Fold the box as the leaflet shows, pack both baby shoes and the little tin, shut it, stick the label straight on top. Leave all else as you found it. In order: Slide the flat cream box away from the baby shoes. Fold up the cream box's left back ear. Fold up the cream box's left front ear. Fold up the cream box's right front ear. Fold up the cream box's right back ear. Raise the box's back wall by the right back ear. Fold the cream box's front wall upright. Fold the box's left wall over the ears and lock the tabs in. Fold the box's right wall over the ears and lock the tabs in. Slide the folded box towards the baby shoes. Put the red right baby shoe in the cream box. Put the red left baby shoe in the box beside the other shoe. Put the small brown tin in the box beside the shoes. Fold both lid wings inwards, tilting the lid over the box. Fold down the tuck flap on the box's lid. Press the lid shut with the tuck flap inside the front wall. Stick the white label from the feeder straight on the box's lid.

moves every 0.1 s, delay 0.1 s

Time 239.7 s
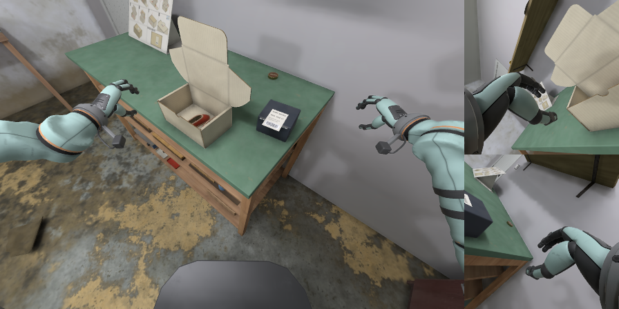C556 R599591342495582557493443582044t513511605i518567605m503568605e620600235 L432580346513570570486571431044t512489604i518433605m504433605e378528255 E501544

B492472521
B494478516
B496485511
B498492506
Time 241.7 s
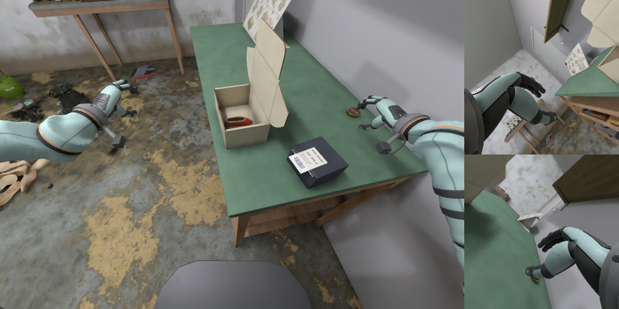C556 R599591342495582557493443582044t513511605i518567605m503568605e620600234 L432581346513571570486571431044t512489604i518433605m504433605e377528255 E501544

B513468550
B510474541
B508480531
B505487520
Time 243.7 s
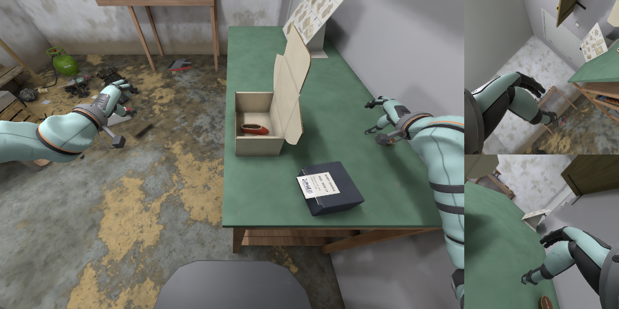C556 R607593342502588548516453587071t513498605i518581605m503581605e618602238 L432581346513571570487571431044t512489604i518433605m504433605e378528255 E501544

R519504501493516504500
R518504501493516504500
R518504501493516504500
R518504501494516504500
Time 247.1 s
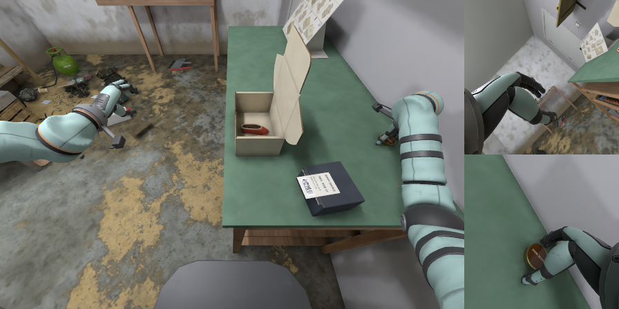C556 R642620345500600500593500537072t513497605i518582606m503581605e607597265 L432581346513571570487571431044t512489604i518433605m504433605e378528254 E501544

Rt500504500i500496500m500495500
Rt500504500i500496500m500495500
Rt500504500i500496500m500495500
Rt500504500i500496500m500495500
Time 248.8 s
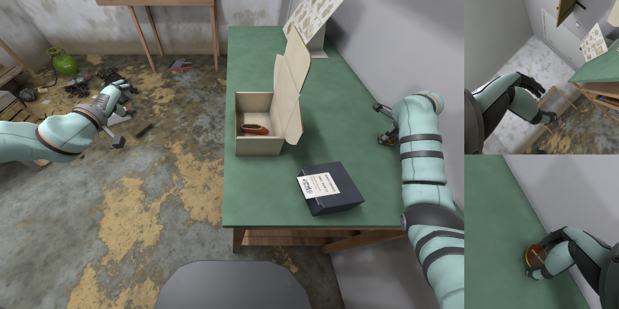C556 R642620345500600500593500537045t513509604i518567605m503566605e607597265 L432581346513571570487571431044t512489604i518433605m504433605e378528254 E501544

hold
R500490499t501511499i500494500
R500481500e502492506
R500469500e502489509
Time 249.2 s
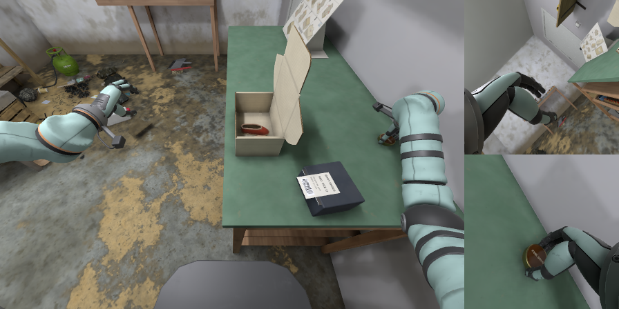C556 R642619345500600500593500537044t513509604i518566605m503565605e607597265 L432581346513571570487571431044t512489604i518433605m504433605e378528254 E501544

R499459500501499500500e501488511
R495461500503494498500e502491506
R492467501505489497500e505496498
R491476501506486496500
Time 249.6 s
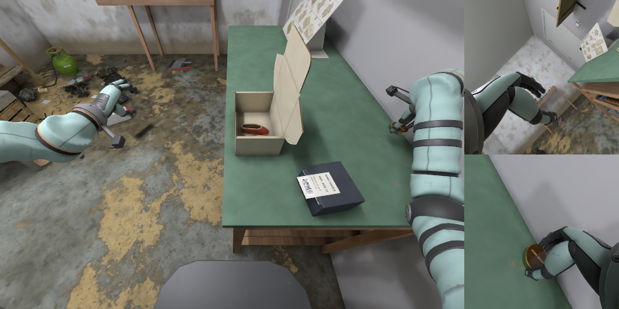C556 R641604345501600502591498541044t513509604i518566605m503565605e608593268 L432581346513571570487571431044t512489604i518433605m504433605e378528254 E501544

R491484501507484496500
R490487501507484496500
R489488501507484496500
R486487500508484496500
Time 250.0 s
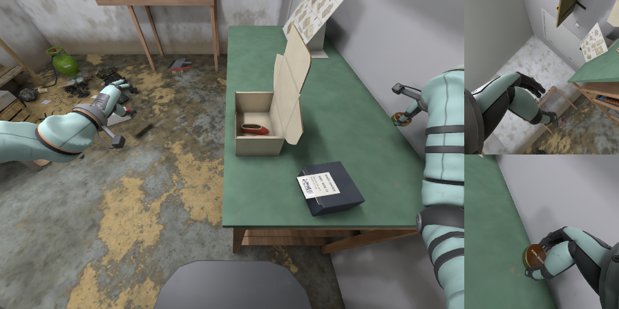C556 R637596346506599513579487560044t513509604i518566605m503565605e612594263 L432581346513571570487571431044t512489604i518433605m504433605e378528254 E501544

R483485499508483496500
R476482497507484496500
R469480495507485496500
R461478493506486496500
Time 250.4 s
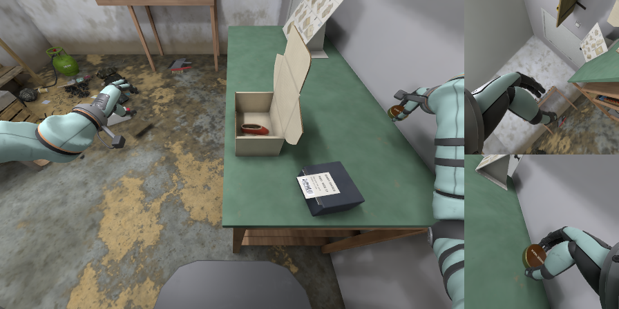C556 R629590347508596526560475576044t513509604i518566605m503565605e615596256 L432581346513570570487571431044t512489604i518433605m504433605e378528255 E501544

R455477491505488497500
R454479489505489498500
R457483490505488498500
R466492492506486497500
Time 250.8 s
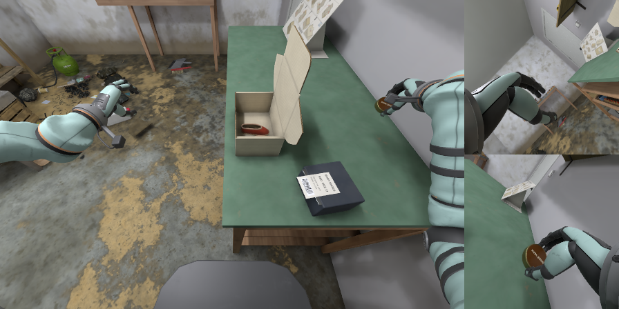C556 R611581344507593536543465583044t513509604i518566605m503565605e613598256 L432581346513571570487571431044t512489604i518433605m504433605e378528255 E501544

R476501493507485496500
R486508495507484496500
R493513498507483496500
R499517499507483496500
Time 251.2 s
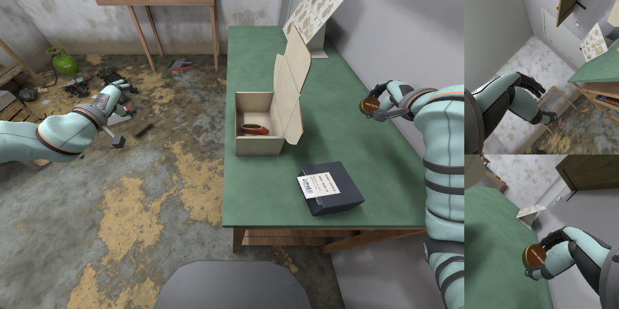C556 R599581342504589546521454586044t513509604i518566605m503565605e614601250 L432581346513571570487571431044t512489604i518433605m504433605e378528255 E501544

R502518499507484496500
R503516499506487497500
R503512500505490498500
R502506500503494499500
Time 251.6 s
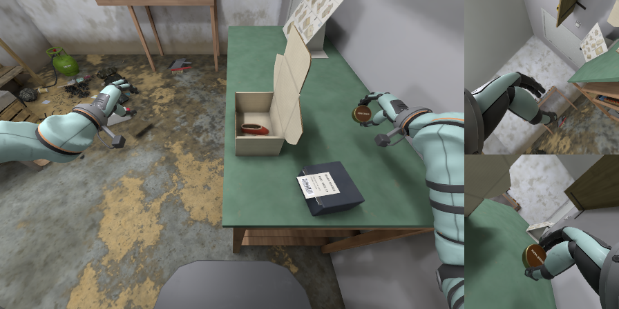C556 R599589342497584555498445584044t513509604i518566605m503565605e616604238 L432581346513571570487571431044t512489604i518433605m504433605e378528255 E501544

R500501499
hold
hold
R500498499t499511499m501495499 L500498499
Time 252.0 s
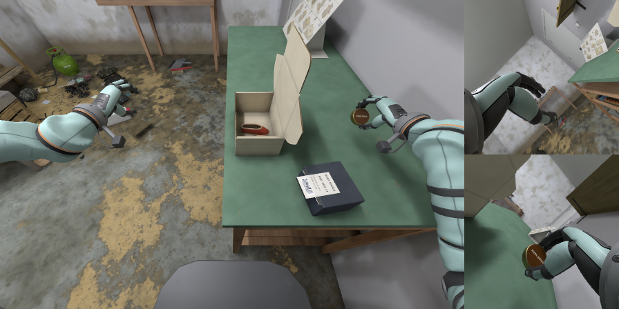C556 R599591342495582557493443582044t513509604i518566605m503565605e616604236 L432581346513571570487571431044t512489604i518433605m504433605e378528255 E501544

R500494499e504491499 L500494498e498502499
R500487498501500500500e508481497 L500487498e496503495
R500480497e507474496 L500481498501500500500e496498494
R500477498e506470497 L500477497e497494495
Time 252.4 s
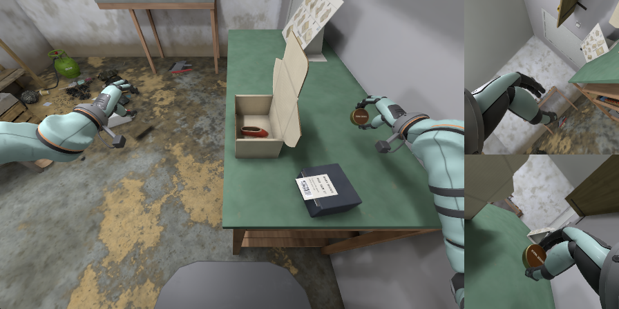C555 R599590344495582557493442581044t512509604i518566605m504565606e619602237 L432580348513570570486571431044t512489604i518433605m504433605e376533254 E501544

R500473499e506466498 L500473498e497491494
R500473498e505468499 L500474499e498490495
R500476499e503472499 L500477499e499489496
R500479500e501475499 L500479500e500490497
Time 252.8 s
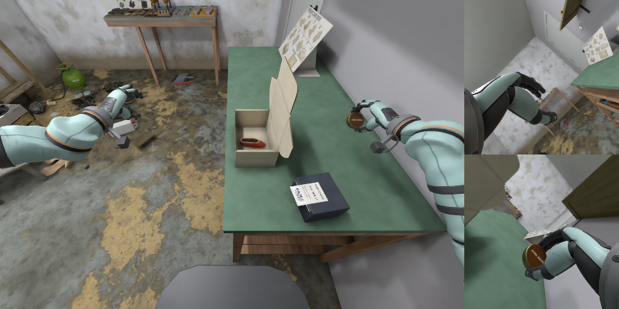C552 R599590350495582557493442581044t512509604i518566605m504565606e621601242 L433580353513570570486571431044t512489604i518433605m504433605e376539258 E501544

R500480499t501511499e501475498 L500479500e500490498
R500479499e501475498 L499480499e500490497
R500479499e501475499 L500479499e500490497
R500479499e501476499 L500479499e500490498
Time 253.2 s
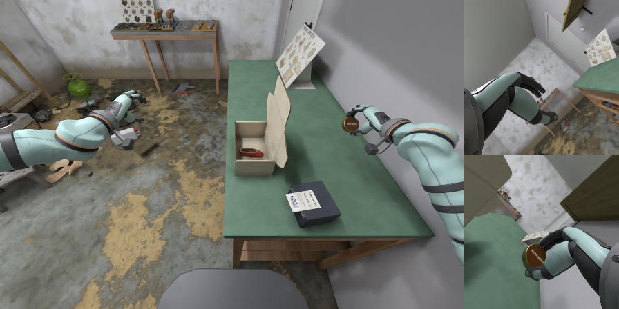C550 R599592355495582557493442581044t513509604i518566605m504565606e622600246 L433582358513570570486571431044t512489604i518433605m504433605e375545261 E501544

R499481499e500478499 L500482499e500491498
R500480499e500477499 L500481499e500493498
R500480499e501475499 L500480499e500493497
R500480499e501475499 L500480499e500493497
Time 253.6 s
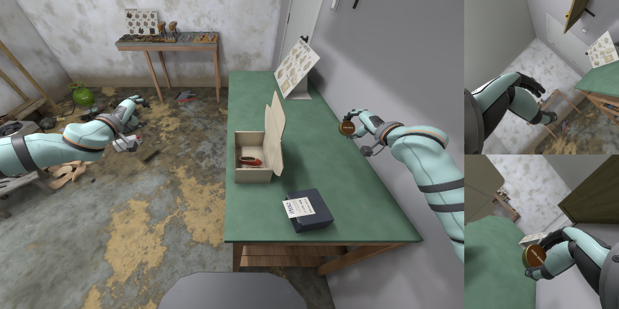C548 R600593359495582557493442582044t513509604i518566605m504565606e622600249 L433584363513570570487571431044t512489604i518433605m504433605e375550263 E501544

R500480499e501476500 L500480499e500496497
R500482499e501476500 L500482499e500499497
R500486500e500478499 L499487500500500500500e501503497
R499492500e500484499 L500493500e501509497
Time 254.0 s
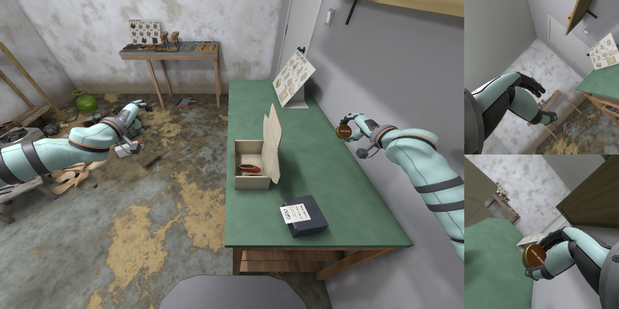C547 R600595362495582557493442581044t513509604i518566605m504565606e623598252 L433585366513570570486571431044t512489604i518433605m504433605e375558265 E501544

R500497499e501493500 Le501512498
R500499499499500500500e501499501 L500499499
R500498499 L500498499500500500500
Rt502511499i499494499
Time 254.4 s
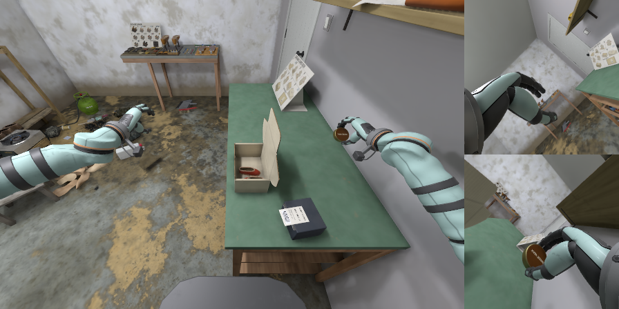C547 R600598363495582557493443582044t513509604i518566605m504565606e623597252 L433588367513570570487571431044t512489604i518433605m504433605e376564265 E501544

hold
B499501498
B498506491
B496514480
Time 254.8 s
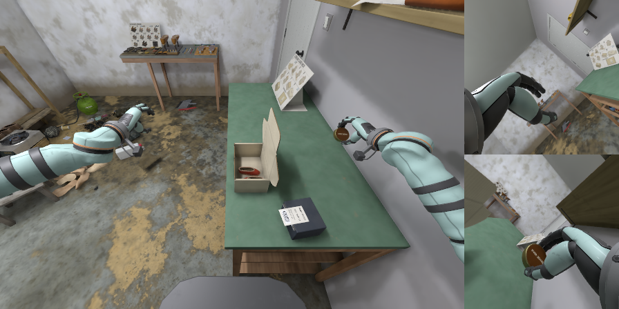C547 R599598363495582556493443582044t514509604i517566605m504565606e623597252 L433588367513570570486571431044t512489604i518433605m504433605e375563264 E501544

B493522468
Rt499511500 B490528457
B489534449
B487540441
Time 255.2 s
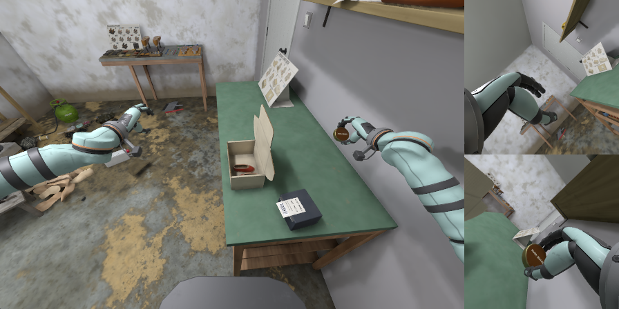C547 R599598363495582557493443582044t514509605i517566605m504565606e624597255 L432588367513570570486571431044t512489604i518433605m504433605e375563262 E501544

B486545434
B486548429
B485550425
B485552424
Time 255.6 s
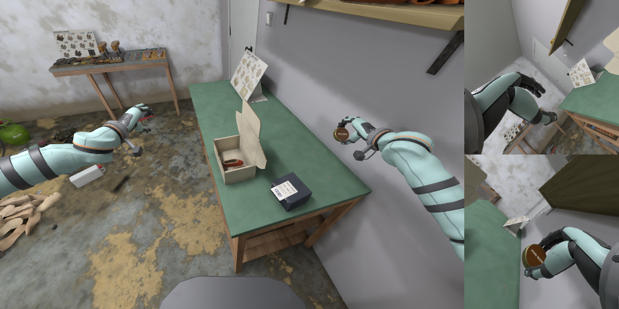C547 R599598363495582557493443582044t514509605i517566605m504565606e625597257 L432587367513570570486571431044t512489604i518433605m504433605e376564262 E501544

B485552424
B485550426
B486548429
B487544435
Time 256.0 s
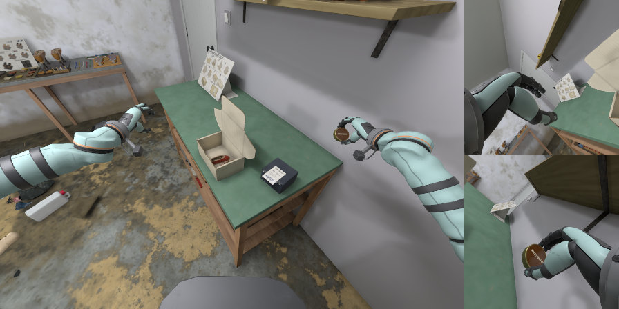C547 R600597364495582557493443582044t514509605i517566605m504565606e626597257 L433588367513570570487571431044t512489604i518433605m504433605e377564263 E501544

B488539442
B489534450
B491527459
B493520469
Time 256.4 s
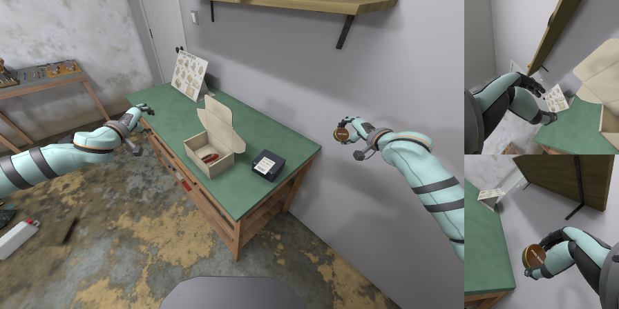C547 R600597363495582557493443582044t514509605i517566605m504565606e625597255 L433588367513570570487571431044t512489604i518433605m504433605e377564264 E501544

B496513480
B498506492
B501504497
B503508494
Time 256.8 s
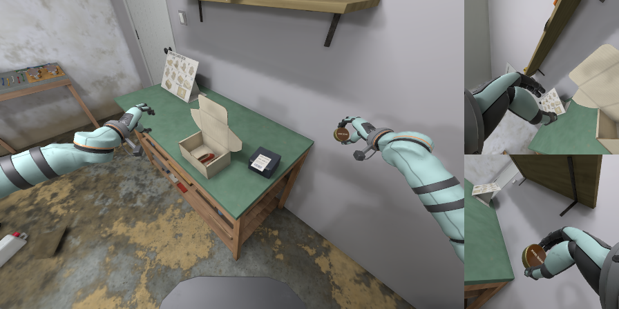C547 R600597363495582557493443582044t514509605i517566605m504565606e625597252 L433588367513570570487571431044t512489604i518433605m504433605e377564265 E501544

B505515488
B507522483
B509529479
B511535474
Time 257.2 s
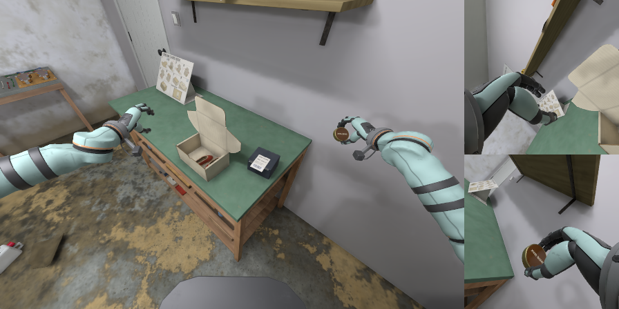C547 R599598363495582557493443582044t514509605i517566605m504565606e623597253 L432587367513570570486571431044t512489604i518433605m504433605e375563263 E501544

Rt499511499i500495500 B513541470
B515546466
B517551462
B518554459
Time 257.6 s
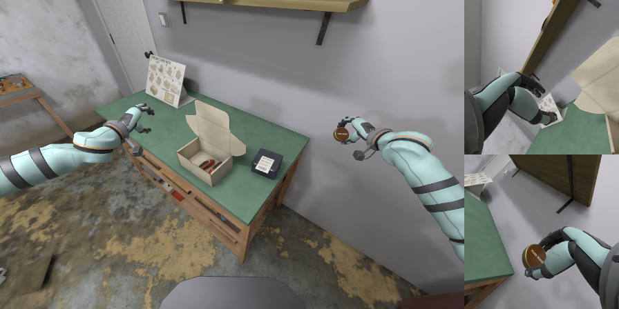C547 R599598364495582557493443582044t513509605i518566606m504565606e625597254 L432587367513570570486571431044t512489604i518433605m504433605e377564263 E501544

B519558456
B521561453
B522564452
B522565451
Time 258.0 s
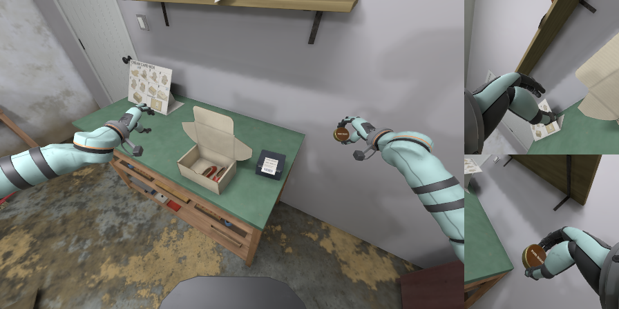C547 R599597364495582557493443582044t513509605i518566606m504565606e626597254 L433587367513570570486571431044t512489604i518433605m504433605e378564262 E501544

B522566450
B523567449
B523567449
B523565450
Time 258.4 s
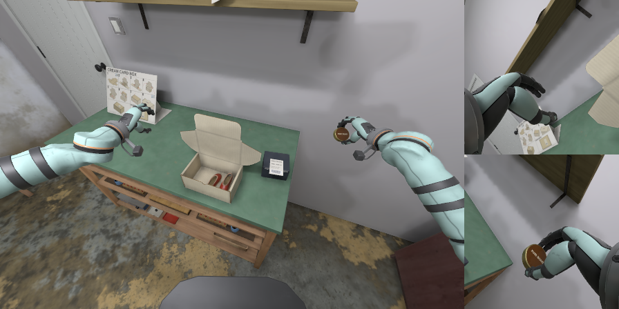C547 R600597364495582557493443582044t513509605i518566606m504565606e627597254 L433588367513570570486571431044t512489604i518433605m504433605e379564262 E501544

B522563452
B521561454
B520559455
B519555458
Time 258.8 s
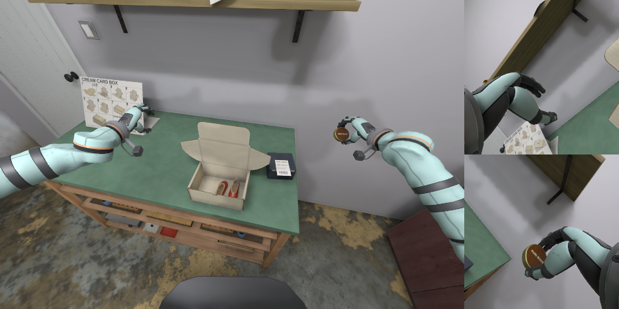C547 R600597363495582557493443582044t513509605i518566606m504565606e627597253 L433588367513570570487571431044t512489604i518433605m504433605e379563262 E501544

B517551462
B515547465
B513541469
B511535473
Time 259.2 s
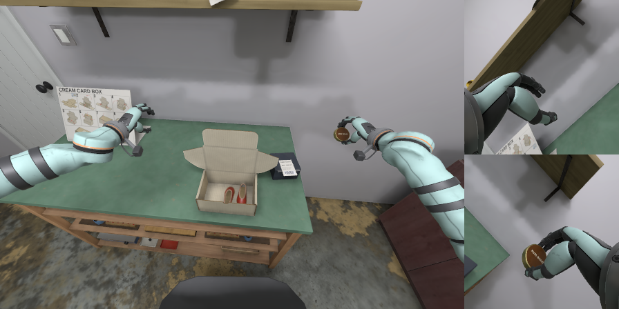C547 R600597363495582557493443582044t513509605i518566606m504565606e626597253 L433588367513570570487571431044t512489604i518433605m504433605e378563262 E501544

B509530477
B507524482
B505517488
B503510493
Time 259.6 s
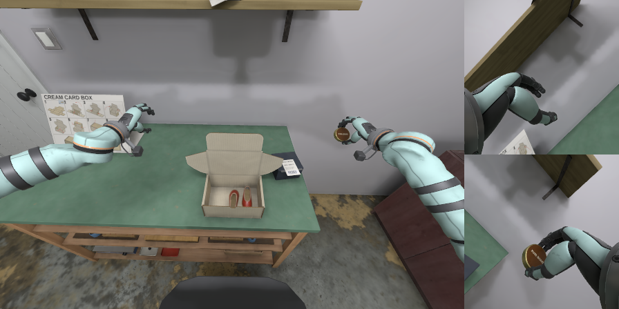C547 R600597363495582557493443582044t513509605i518566606m504565606e625597252 L433588367513570570487571431044t512489604i518433605m504433605e377563263 E501544

hold
R503499498
Rt501511499m500496499
hold
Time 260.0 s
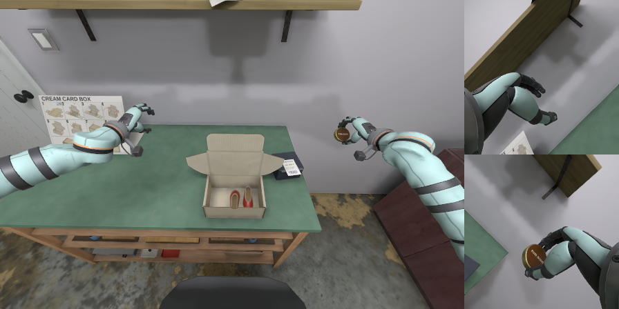C547 R600597363495582557493443582044t513509605i518566606m504565606e624597252 L433587367513570570486571431044t512489604i518433605m504433605e375563265 E501544

hold
hold
hold
hold
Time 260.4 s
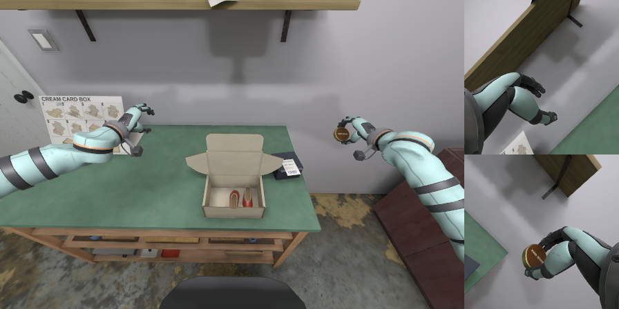C547 R600597363495582557493443582044t513509605i518566606m504565606e624597252 L433588367513570570486571431044t512489604i518433605m504433605e376563265 E501544

hold
R500499498
R494501494499500500500
R485503488498499500500
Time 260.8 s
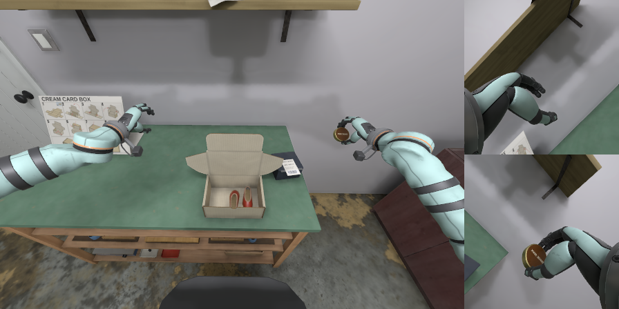C547 R599598363495582556493443582044t513509605i518566606m504565606e623597252 L433587367513570570486571431044t512489604i518433605m504433605e375563265 E501544

R474506481497498499500
R466510474496498499500
R461512471495498499500
R458513470495498499500
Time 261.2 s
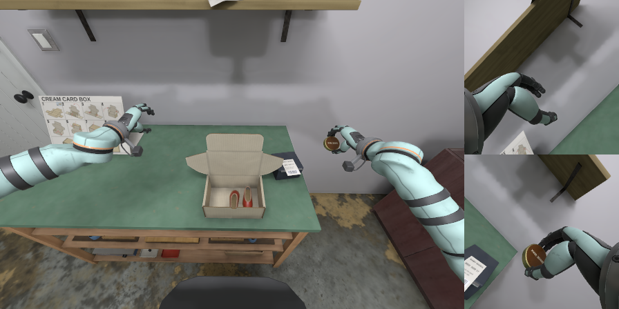C547 R585603352495586551490449585044t513509605i518566606m504565606e621603248 L433587367513570570486571431044t512489604i518433605m504433605e375563265 E501544

R457513471494498499500
R456513473494497499500
R455513476494497499500
R454514478493497499500
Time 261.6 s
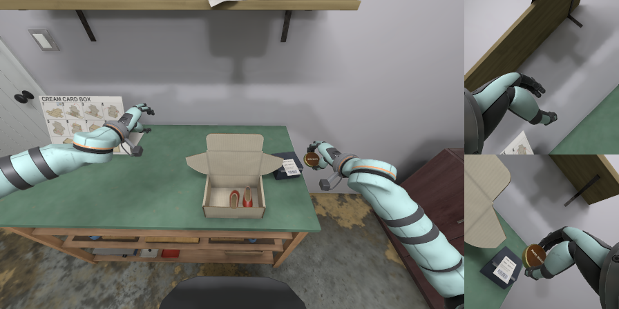C547 R568609341495589545487455588044t513509605i518566606m504565606e616609247 L433588367513570570486571431044t512489604i518433605m504433605e375563265 E501544

R453514481493497499500
R452514483492497498500
R452513485492496498500
R451514487492496499500
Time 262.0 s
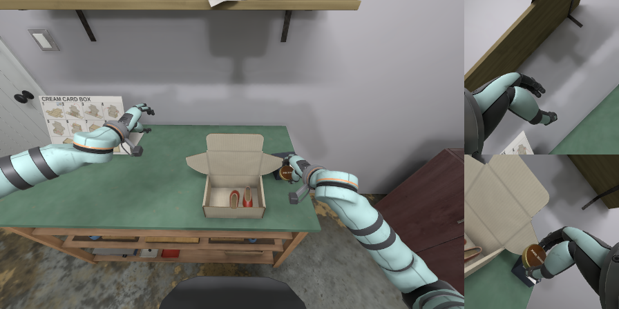C547 R547616333496594534482466592044t513509605i518566606m504565606e604617253 L433588367513570570486571431044t512489604i518433605m504433605e376563265 E501544

R450514490492497499500
R450513493492497499500
R450514496491496499500
R450514499491496498500
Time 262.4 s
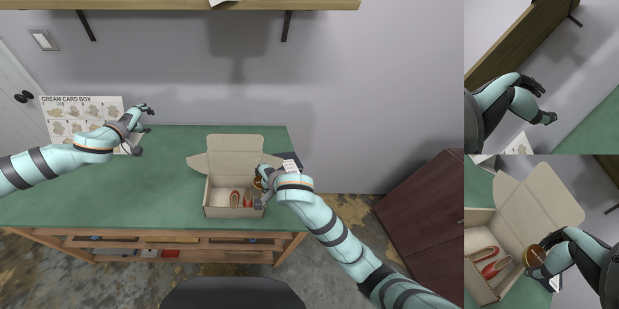C547 R524623329496597522477478595044t513509605i518566606m504565606e586623260 L433588367513570570487571431044t512489604i518433605m504433605e376563265 E501544

R449513503492496498500e465493526
R450512505491496499500e477482536
R453512508491496499500e483474542
R457511509492497499500e484471541
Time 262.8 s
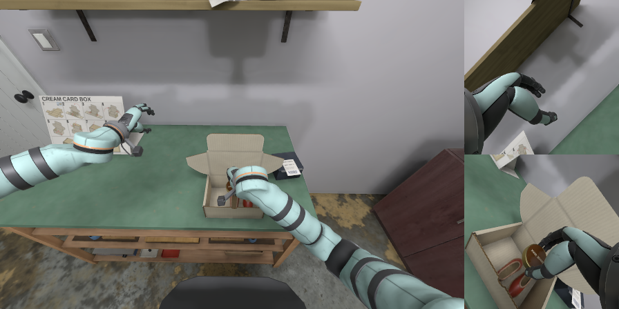C547 R501629331499600508471492595044t513509605i518566606m504565606e571620272 L433588367513570570487571431044t512489604i518433605m504433605e376563265 E501544

R468508508494498500500e487474532
R480504505496498501500e492480521
R492500502e497489511
R499498500e500496504
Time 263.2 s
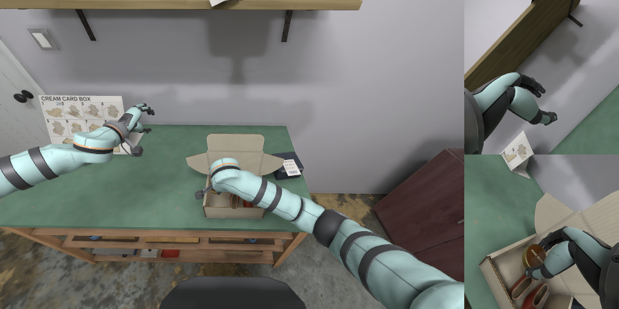C547 R489633333501600500467500595044t513509605i518566606m504565606e564609285 L433588367513570570487571431044t512489604i518433605m504433605e376563264 E501544

hold
hold
hold
hold
R502498499
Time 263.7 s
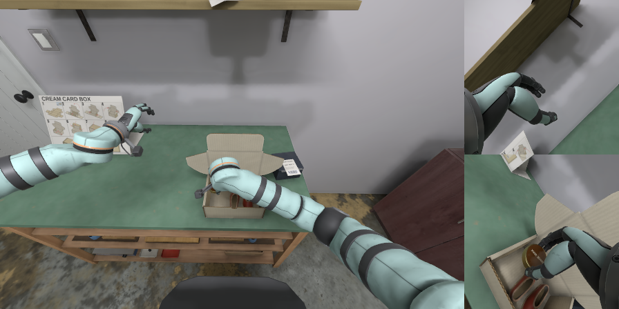C547 R488633333500600500467500595044t513509605i518566606m504565606e564608286 L433588367513570570486571431044t512489604i518433605m504433605e376563264 E501544

hold
R502499499
hold
hold
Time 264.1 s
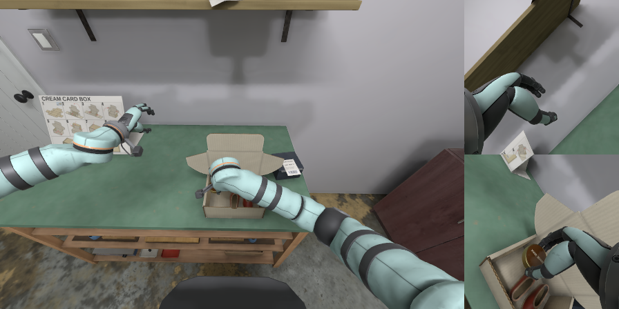C547 R489633334500600500467500595044t513509605i518566606m504565606e565608286 L433588367513570570486571431044t512489604i518433605m504433605e376563264 E501544

R501498499
R501502500
R500510503
R500520505
R500531506
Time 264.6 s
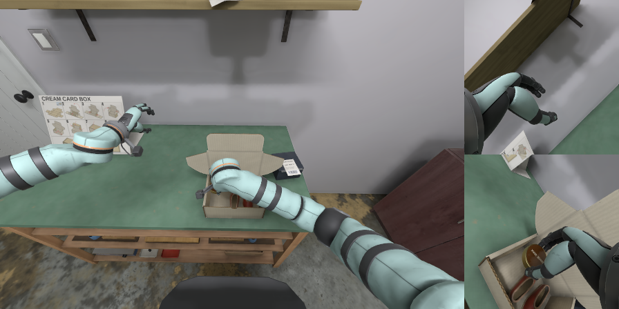C547 R489636334500600500467500595044t513509605i518566606m504565606e565608286 L433588367513570570487571431044t512489604i518433605m504433605e376563264 E501544

R500537505
R501538502500500500500
R501535500t499511499i500494499e498504496
R501531499e498503497
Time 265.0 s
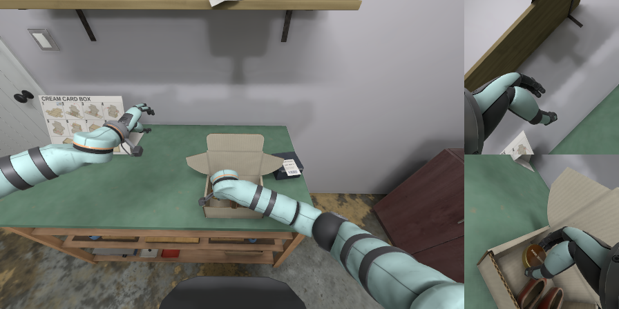C547 R488652337500600500467500595044t513509605i518566606m504565606e564611283 L433588367513570570487571431044t512489604i518433605m504433605e376563264 E501544

R501524499e497503497
R501517499e497502498
R501512499
R501510499
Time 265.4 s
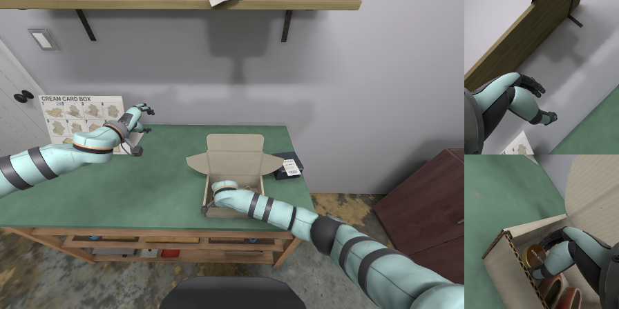C547 R488663337500600500467500595044t513509605i518566605m504565606e563612282 L433587367513570570486571431044t512489604i518433605m504433605e376563264 E501544

R501506499
R501502499
hold
hold
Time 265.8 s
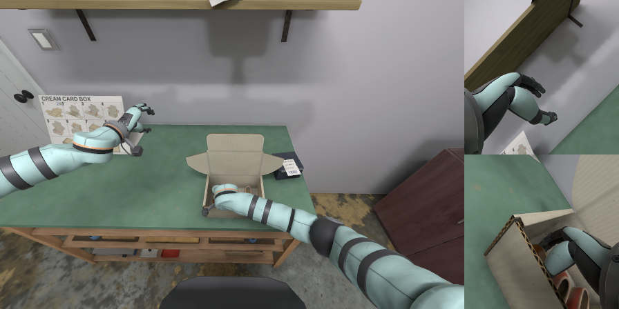C547 R488667337500600500467500595044t512509605i518566605m504565606e562612282 L433587367513570570486571431044t512489604i518433605m504433605e376563264 E501544

Rt501508499i500496499m500496499
Rt500503500i500499500m500499500
Rt500499500i500501500m500501500
Rt500499500i500501500m500502500
Rt500498500i500502500m500502500
Rt500498500i500503500m500503500
Rt500495500i500506500m500507500
Rt500494500i500508500m500510500
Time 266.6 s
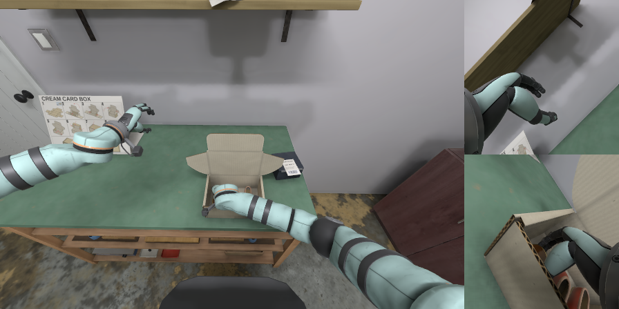C547 R488667337500600500467500595050t513506605i518569605m503568606e562612282 L433587367513570570486571431044t512489604i518433605m504433605e376563264 E501544

Rt500496500
hold
hold
hold
